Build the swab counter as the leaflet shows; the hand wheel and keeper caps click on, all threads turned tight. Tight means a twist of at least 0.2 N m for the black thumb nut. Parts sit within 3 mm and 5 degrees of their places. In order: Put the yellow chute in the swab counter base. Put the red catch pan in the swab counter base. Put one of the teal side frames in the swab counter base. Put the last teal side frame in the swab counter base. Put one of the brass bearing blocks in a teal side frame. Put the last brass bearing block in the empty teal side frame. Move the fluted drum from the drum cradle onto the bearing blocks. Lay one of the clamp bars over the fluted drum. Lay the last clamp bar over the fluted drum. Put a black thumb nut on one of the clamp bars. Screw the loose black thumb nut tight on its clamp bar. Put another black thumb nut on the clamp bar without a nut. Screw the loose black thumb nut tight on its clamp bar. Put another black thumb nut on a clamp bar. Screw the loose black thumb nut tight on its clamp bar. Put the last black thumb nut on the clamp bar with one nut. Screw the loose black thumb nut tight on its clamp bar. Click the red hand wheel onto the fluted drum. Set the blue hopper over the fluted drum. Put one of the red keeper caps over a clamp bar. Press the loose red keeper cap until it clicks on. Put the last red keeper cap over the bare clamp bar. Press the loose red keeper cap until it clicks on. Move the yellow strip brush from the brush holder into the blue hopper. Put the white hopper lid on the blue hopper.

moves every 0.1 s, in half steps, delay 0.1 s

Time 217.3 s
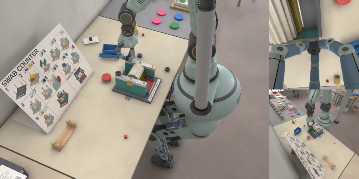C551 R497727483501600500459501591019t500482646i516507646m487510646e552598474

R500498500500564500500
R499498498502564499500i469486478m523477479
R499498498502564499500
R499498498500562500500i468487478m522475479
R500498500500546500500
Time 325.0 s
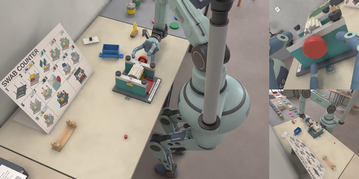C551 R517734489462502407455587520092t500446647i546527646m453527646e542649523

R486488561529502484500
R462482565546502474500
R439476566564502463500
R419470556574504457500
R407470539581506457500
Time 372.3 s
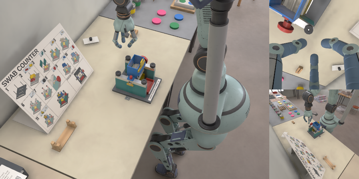C551 R489709491502600498406502533033t500475646i521512646m479512647e554600461

R428546595503494501500
R430548594501494502500
R432552594501494502500
R434556593503494503500
R432558589503494503500
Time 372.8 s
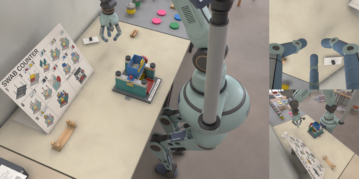C551 R470722516501600498404502528033t500475646i521512646m479512647e532615477

R429558586503494501500
R426556583503494501500
R424556582503494503500
R424554577
R430550569503496501500
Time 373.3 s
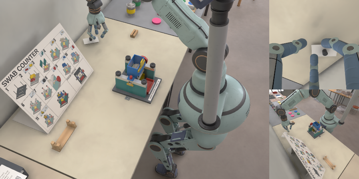C551 R450737539501600498403501523033t500475646i521512646m479512647e515641493

R444542554
R462530533
R480516515
R493506504
hold
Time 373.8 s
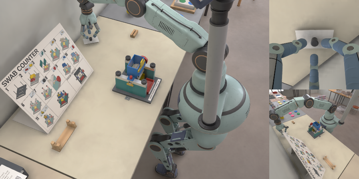C551 R441744547501600499402501522033t500475646i521512646m479512647e509660499

hold
R499516498
R499530496501498502500
R499530496
R499522498
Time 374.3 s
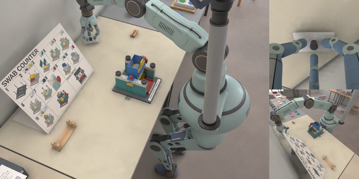C551 R441749547500600500402500521033t500475646i521512646m479512647e509661499

R500512500
hold
hold
Rt500504500i496498500m504497500
hold
Rt500504500i496498500m504498500
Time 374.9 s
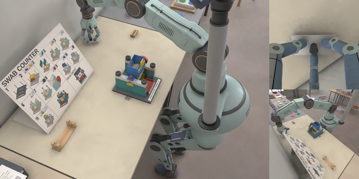C551 R441750547500600500402500521029t500477646i520511646m481511647e508661499

Rt500504500i496498500m505498500
Rt500504500i496498500m505498500
Rt500504500i496498500m505497500
Rt500504500i496498500m505497500
Rt500504500i496497500m505497500
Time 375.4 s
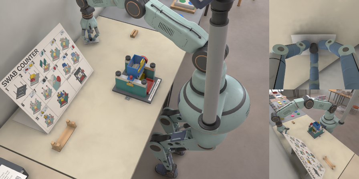C551 R441750547500600500402500521016t500483646i514508646m487508647e508661499

Rt500499500i498499500m500499499
Rt500504498i495497497m506496496
Rt500508496i490494494m511493493
Rt500512494i487492492m515492491
R500496500t500508497i492495496m510495495
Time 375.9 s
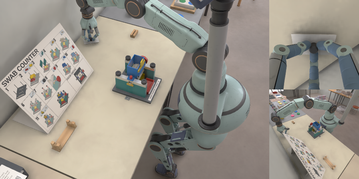C551 R441750547500600500402500521012t500485646i512507646m489506646e508661499

R503482497t500507497
R509464489500496500500
R526452469499490498500i492495495m509494495
R541444447499486498500
R554444432500482500500
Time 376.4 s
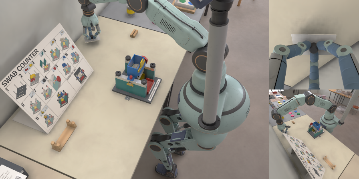C551 R446741540500600500401500515012t500485646i512507646m489507646e512647494

R563446423500478500500t500509496i490494495m511493494
R564452418499476498500t500510495i489493494m513492493
R565454416499474498500t500511495i488493493
R566456418497472499500
R566454418497472499500
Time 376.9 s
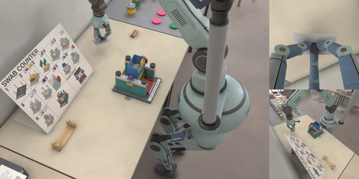C551 R464727518499600500400499491012t500485646i512507646m489506646e527619479

R564456420499472498500m513492492
R564454420499472498500
R566452418497472499500
R564452420497472499500
R564452420499472498500
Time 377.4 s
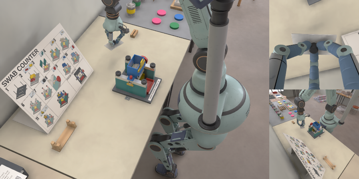C551 R482715496499600500406499466012t500485646i512507646m489506646e547603465

R563454416499472498500
R561462415499474498500
R560468413497476499500
R557476416497480497500
R551482423499482496500
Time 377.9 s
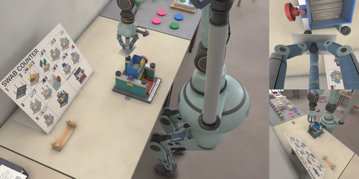C551 R500705473500600500417500445012t500485646i512507646m489506646e570596454

R537490440499488498500
R528494455497492499500
R513498477
Rt500509496i491493495m510493494
Rt500507496i493495496m508494495
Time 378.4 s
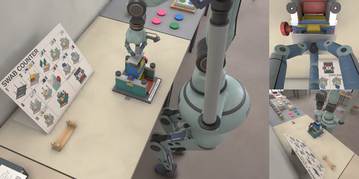C551 R506704463501600500421500439012t500485646i512507646m489506646e578595453

hold
hold
R498504501503498501500
R496508501505496503500
R496510501
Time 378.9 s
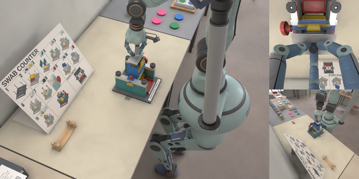C551 R506705464500600501421501438012t500484646i512507646m489506646e578595453

R498510501
R502512499
R502512499
R502510499
R502510499
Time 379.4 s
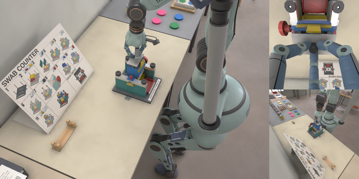C551 R506708463500600501422501438012t500484646i512507646m489506646e576595453

R502508499
R500506500
R500504500
hold
R500502500
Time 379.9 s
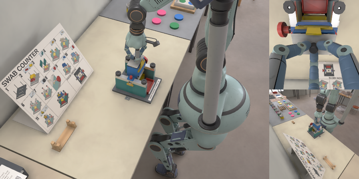C551 R506709463500600501422501438012t500484646i512507646m489506646e575595453

R502502499
R503502501
R501502502
R500506500
R499508498
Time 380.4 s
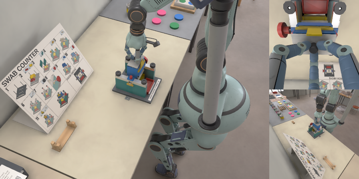C551 R506710463500600501422501438012t500484646i512507646m489506646e575595453

R500506500
hold
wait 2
Rt500504498i496497498m504497498
Rt500501500i499500500m501500500
Rt500498500i502501500m498501500
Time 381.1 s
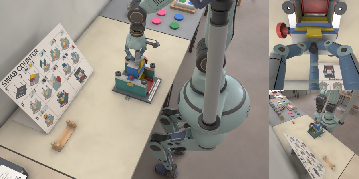C551 R506711463500600501422501438013t500484646i513507646m488507647e574595453

Rt500496500i503502500m497502500
Rt500493500i506503500m492504500
Ri506503500m493504500
Rt500497500
hold
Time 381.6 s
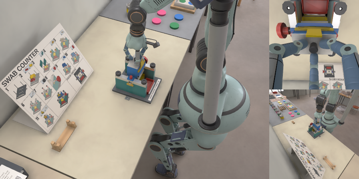C551 R506711463500600501422501438029t500477646i519511646m481511647e574595453

R500490500
R500464500
R500434500
R500408500
R500404500
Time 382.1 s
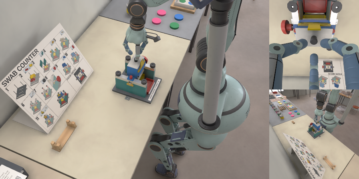C551 R506698464500600502422501438030t500477646i520511646m480511647e582595452

R499418498
R499444498
R500474500
hold
hold
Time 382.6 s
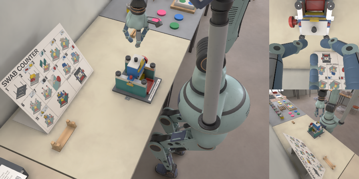C551 R506685463500600502422501438030t500477646i520511646m480511647e588595451

hold
hold
hold
hold
hold
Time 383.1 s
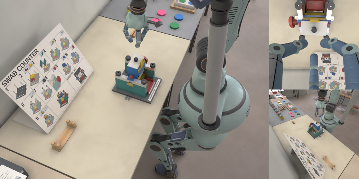C551 R506685463500600501422501438030t500477646i520511646m480511647e588595451

hold
hold
hold
hold
hold
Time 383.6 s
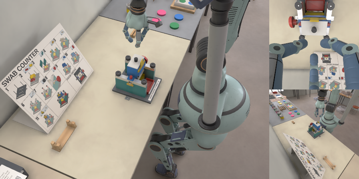C551 R506685463500600501422501438030t500477646i520511646m480511647e588595451

done
